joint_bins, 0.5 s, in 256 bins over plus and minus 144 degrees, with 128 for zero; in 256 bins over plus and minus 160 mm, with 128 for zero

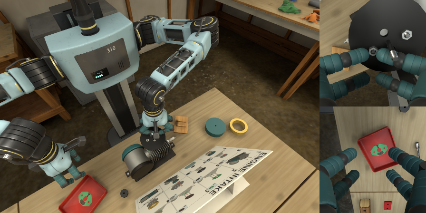R joints 120 67 -109 118 104 -92 49, 411 -266 216, 0 0 -100, 100 0 0, 41, tips 18 -29 131, 19 29 131, -19 28 131, -19 -29 131. L joints 105 24 -99 101 102 -85 137, 429 35 181, 0 0 -100, -47 -88 0, 7, tips 19 12 109, 19 -12 109, -19 -11 109, -19 12 109. Torso joints 653. Base. Camera 706 -87 723, -54 28 -79, 54 84 -7

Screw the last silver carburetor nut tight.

128 128 128 128 128 128 128 95 128 128 128 128 128 128 128 128 128 128 128 128 127 128 129 128 127 127 119 0 128 123 127 128 133 127 128 132 129 128 124 129 128 128 128 128
